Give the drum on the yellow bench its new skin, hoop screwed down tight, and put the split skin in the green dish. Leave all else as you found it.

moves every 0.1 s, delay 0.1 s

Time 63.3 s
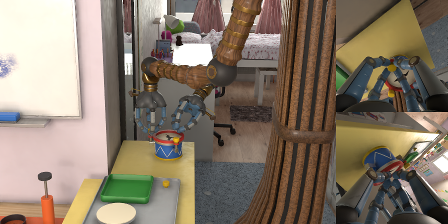C519 R513675716450556434466417456011t500484678i516500678m500515679r484500678e593559819 L482674711499600500483500599020t500520678i520500678m500481678r480500678e549590635

L501496501
hold
hold
hold
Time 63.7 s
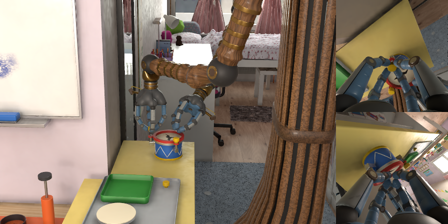C519 R513675716450556434466417456011t500485679i516500678m500515679r484500678e593559819 L482672711499600500483500599020t500520678i520500678m500481678r480500678e549590635

Rt500495503
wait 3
L501491499
L502482495500502500500
L504479481500512500500
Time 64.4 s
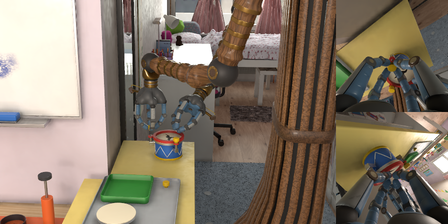C519 R513675716450556434466417456011t500485679i516500678m500515679r484500678e593559819 L482668710499600501484499599020t500520678i520500678m500481678r480500678e550590634

L506481467499524500500
L508489459499531499500
L509498456499534499500
Rt500495502 L509502456499535500500
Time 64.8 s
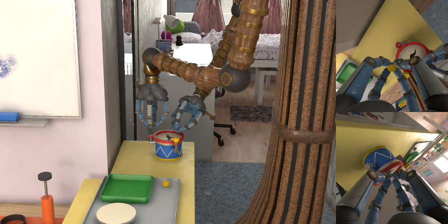C519 R513675716450556434466417455011t500485679i516500678m500515679r484500678e593559819 L485662693500600501527499596020t500520678i520500678m500481678r480500678e563594626

L509503456499535500500
L509503456499535500500
L509503456499536500500
L509503456498536500500e530500484
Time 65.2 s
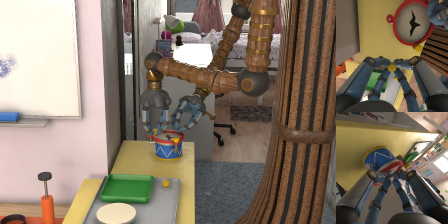C519 R513675716450556434466417456011t500485679i516500678m500515679r484500678e593559819 L488663673500600502572499569020t500520678i520500678m500481678r480500678e577595621

L509503455498536500500e526499480
L509503452499538500500e526498480
L509503452499537500500e526498483
L509503454499536500500
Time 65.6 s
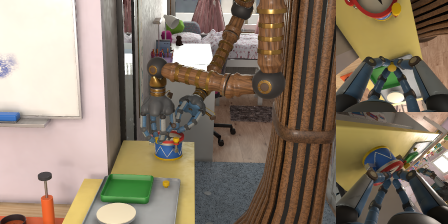C519 R513675716450556434466417455011t500485679i516500678m500515679r484500678e593559819 L492664652500600501598500520020t500520678i520500678m499481678r480500678e587594614

L509502455499537500500
L509502455499537500500
L509505455499537500500
L509510454499537500500
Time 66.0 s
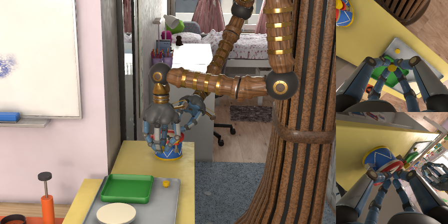C519 R513675716450556434466417456011t500485679i516500678m500515679r484500678e593559819 L495665632500600501594500465020t500520678i520500678m499481678r480500678e596593608

L508520460499536500500
L506534472499533501500
Rt500495502 L504544484499525501500
L503549494499512500500
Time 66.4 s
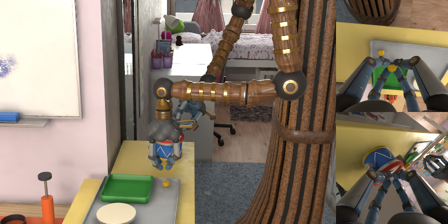C519 R513675716450556434466417455011t500484679i516500678m500515679r484500678e593559819 L498678618501600501566500425020t500520678i520500678m499481678r480500678e599592604

L501547500
L501539502500500501500
L501528502
L501518502
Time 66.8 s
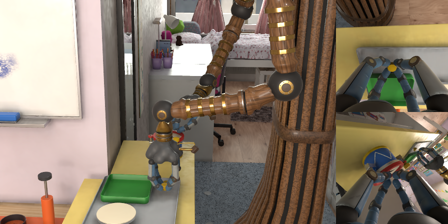C519 R513675716450556434466417456011t500484679i516500678m500515679r484500678e593559819 L498695617501600501564500423020t500520678i520500678m499481678r480500678e595593605

L501510502t500491496i486500493m500514493r514500493
L501505501t500499499i499500499m500501499r501500499
Lt500501500i501500500m500499500r499500500
Lt500501500i501500500m500499500r499500500
Lt500502500i502500500m500498500r498500500
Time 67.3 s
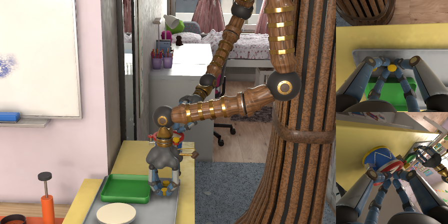C519 R513675716450556434466417456011t500484679i516500678m500515679r484500678e593559819 L498698618500600501564500423024t500522678i522500678m499479678r478500679e595593606

Lt500502500i502500500m500498500r498500500
Lt500508500i508500500m500491500r491500500
Li508500500
hold
hold
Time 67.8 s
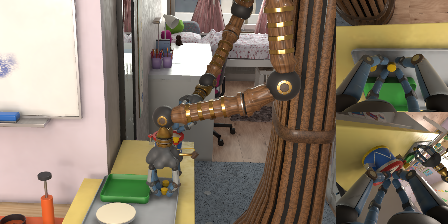C519 R513675716450556434466417456011t500484679i516500678m500515679r484500678e593559819 L498698618500600501564500424039t500529678i529500678m499471678r471500678e595593606

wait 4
Lm501500500
hold
hold
R503495503 L501492501i499500500m500501500r502500500
R505486506 L501483501t500496499i494500498m500506498r506500498
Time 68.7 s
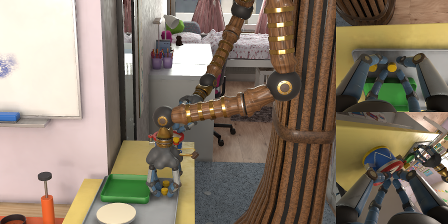C519 R513674716450556434466417455014t500482680i516500678m500515679r484500678e593558820 L498697618500600501564500424041t500530678i531500678m500470678r470500679e595593605

R505476511500502500500t500500501 L501474502t500499500i498500500m500502500r502500500
R503471515500503501500t500503498 L501467502500503500500t500501501i501500501m500499501r499500501
R493480520500504501500t500504498 L501459501500516500500
R482496519499504500500 L501453501499530499500
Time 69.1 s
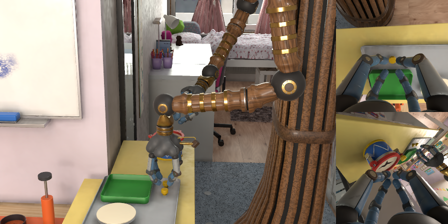C519 R513663723447557437464418456013t500483679i516500678m500515679r484500678e601551825 L498682618500600501556501417040t500530679i529500679m500471679r471500679e599592603

R480515507499503500500 L500452507499537499500
R485526495499503500500 L501455516500539499500e498498485
R492525492 L504468530500540499500
R497519495 L508481543500540500500
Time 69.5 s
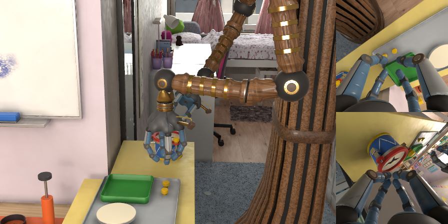C519 R505671723445556438462417459012t500484679i516500678m500515679r484500678e595557821 L498663624500600500502500400041t500530679i530500679m500470679r470500679e598591597

R500515498 L509492551500540500500
R501512500 L509498553500540500500
R501508501 L509500553500539499500
L509500552500539499500
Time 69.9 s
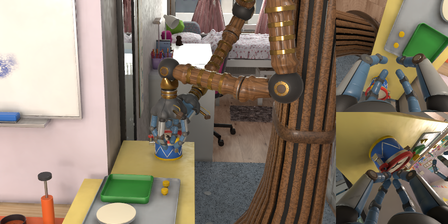C519 R505675722445556438462417459010t500486678i516500678m500515679r484500678e594560818 L502661646500600500445500417041t500530679i530500679m500470679r470500679e592592597

L509500552500539500500
L509500552500539500500
L509500551501538500500
Rt500497501 L509500551501538500500
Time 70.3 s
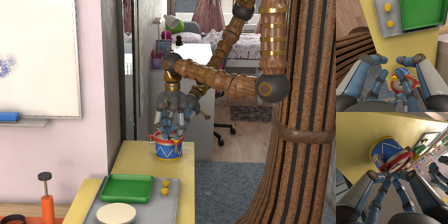C519 R505675722445556438462417459010t500486678i516500678m500515679r484500678e594560818 L506661669500600499407500463041t500530679i530500679m500470679r470500679e583594604

Rt500497502 L509499550501537500500
L508500546500534500500
Rt500496502 L506500535500526500500
Rt500496502 L504500523501517500500
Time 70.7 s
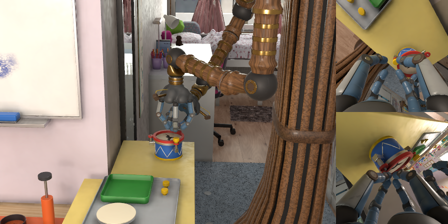C519 R505675722445556438462417459010t500486678i516500678m500515679r484500678e594560818 L509660688500600499401500512041t500530679i530500679m500470679r470500679e576595613

L503501511501508500500
L502501504
Rt500495502 L501501501500500500500
hold
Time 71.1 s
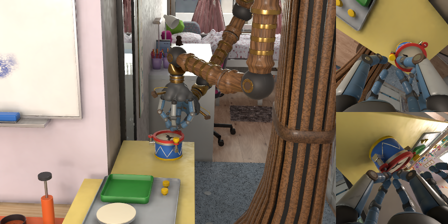C519 R505675722445556438462417459011t500485678i516500678m500515679r484500678e594560818 L509660690500600499402500519041t500530679i530500679m500470679r470500679e576595615

Rt500495502
Rt500495503
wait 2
Rt500494503 L501508502
L501516502501501500500
L502523502
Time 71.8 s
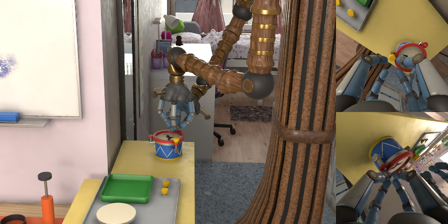C519 R505675722445556438462417459011t500485679i516500678m500515679r484500678e594560818 L509662691500600499402500519041t500530679i530500679m500470679r470500679e576595615

L502527501
L501524501
L501518501t500497500i497500500m500503500r503500500
Rt500493502 L501514501t500491500i491500500m500509500r506500500
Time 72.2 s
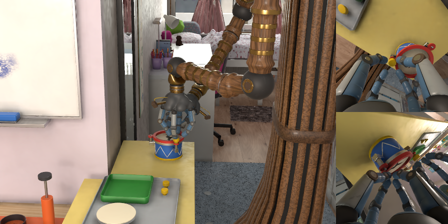C519 R505675722445556438462417459011t500485679i516500678m500515679r484500678e594560818 L510672691500600500402500520041t500530679i530500679m500470679r470500679e576595615

Rt500493502 L501512501t500489500i489500500m500508500
Rt500493503 L501507501t500494500i494500500r506500500
Li495500499m500505499r506500499
Lt500496498i494500497m500506497r506500497
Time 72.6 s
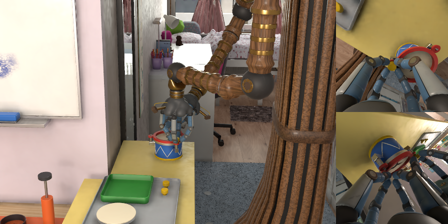C519 R505675722445556438462417459011t500484678i516500678m500515679r484500678e594560818 L510676691500600500402500520024t500521680i522500680m500478679r477500679e576595615

Lt500490495i486500493m500513493r512500493
L501501501500497500500t500489494i486500492m500513493r512500493
R501503501 L501501501500480500500t500491495r511500494
L501500501500462500500t500491495m500513493r511500494
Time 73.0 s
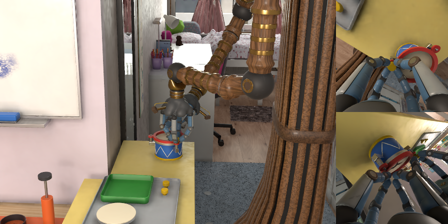C519 R505675722445556438462417459011t500485678i516500678m500515679r484500678e594560818 L510676691500600500401500514021t500520679i520500678m500480678r480500678e576595615

L501500501500454500500t500489494i485501491m500515491r514501492
L500501502500452500500t500487492i481501489m500519489r517501490
R501503501 L500500502500452500500t500485491i478501487m500522487r520500488
L501500501500453500500t500484491i477501486m500523487r521500488
